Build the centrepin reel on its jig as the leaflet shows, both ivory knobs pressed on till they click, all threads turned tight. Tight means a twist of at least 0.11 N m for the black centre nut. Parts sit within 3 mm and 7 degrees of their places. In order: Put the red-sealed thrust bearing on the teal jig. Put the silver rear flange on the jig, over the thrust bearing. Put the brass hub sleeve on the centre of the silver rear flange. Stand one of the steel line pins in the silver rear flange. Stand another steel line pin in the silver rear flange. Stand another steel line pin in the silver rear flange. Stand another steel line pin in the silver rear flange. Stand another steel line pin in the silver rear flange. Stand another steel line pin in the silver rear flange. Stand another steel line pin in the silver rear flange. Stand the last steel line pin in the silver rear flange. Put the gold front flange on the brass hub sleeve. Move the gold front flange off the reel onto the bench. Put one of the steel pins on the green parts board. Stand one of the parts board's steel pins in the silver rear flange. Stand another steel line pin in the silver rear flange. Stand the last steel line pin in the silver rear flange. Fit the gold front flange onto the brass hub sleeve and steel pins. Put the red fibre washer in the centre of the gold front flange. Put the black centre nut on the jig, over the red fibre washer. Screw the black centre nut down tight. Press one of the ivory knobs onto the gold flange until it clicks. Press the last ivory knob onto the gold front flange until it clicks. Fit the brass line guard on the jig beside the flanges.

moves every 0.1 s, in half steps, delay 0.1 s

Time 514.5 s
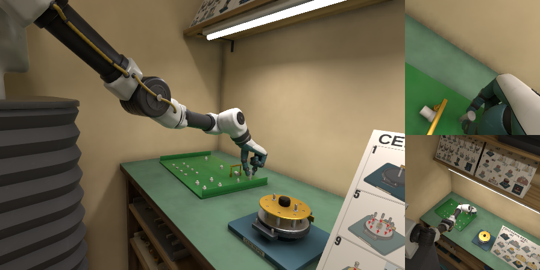C510 R546568451500600500591500541001t515535624i516558625m506544565r490541557l478541552e462504390

R502456428500506500500
R503456401500508500500
R504462383500510500500
R504466378499510502500
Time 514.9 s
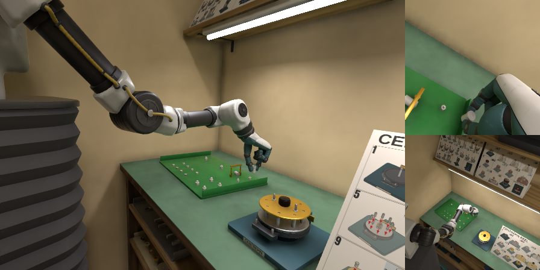C510 R547560436500600500593500537002t515535624i516558625m506545563r490542556l478541551e459515376

R506468379499512502500
R506468379499512502500
R505470377500512500500
R505468377500510500500
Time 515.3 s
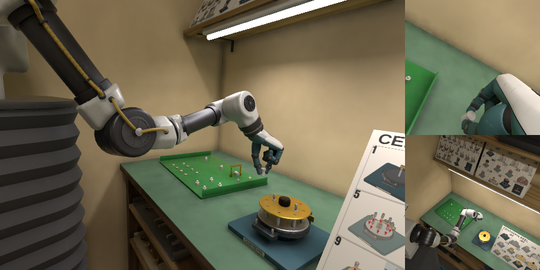C510 R548555412500600500596500529002t515535624i516558625m506545563r490542556l478541551e461521355

R505468377500512500500
R507468378499512502500
R506470379499512502500
R505470381498510499500
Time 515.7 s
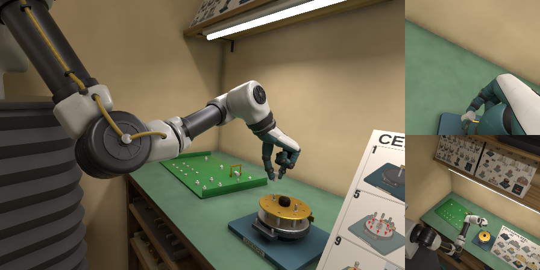C510 R550549388500600500598500522002t515535624i516558625m506545563r490542556l478541551e465518330

R504476387500510500500
R503488401500508500500
R503500426499506502500
R500514463499504502500
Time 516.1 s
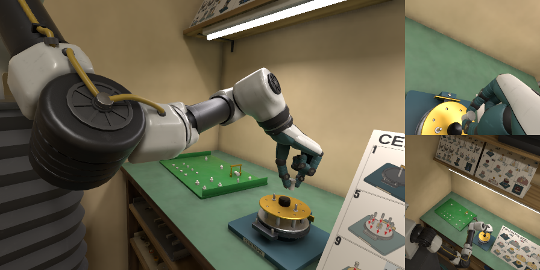C510 R551546366500600500599500516002t515535624i516558625m506545563r490542556l478541551e469504304

R499518490
R499516502
R501506503
hold
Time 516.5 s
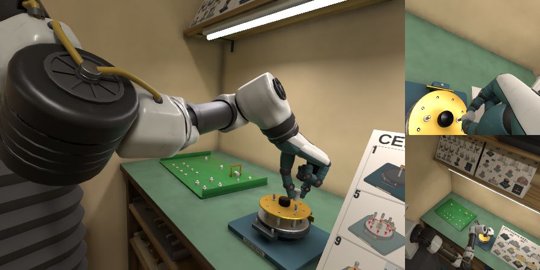C510 R551549364500600500599500514002t515535624i516558625m506545563r490542556l478541551e468505304

hold
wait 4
R499498502
R498498503
hold
